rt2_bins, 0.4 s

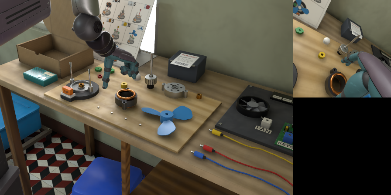R 438 -150 94, 2 0 -100, 81 -58 2, 96, tips 15 -9 124, 23 102 125, 6 103 125, -10 40 66, -21 39 59. Base. Camera -455 -411 583, 84 16 -51, 20 -98 3

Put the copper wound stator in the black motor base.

0 125 114 109 127 128 126 0 128 128 128 128 128 128 128 128 128 128 128 128 128 128 128 128 128 128
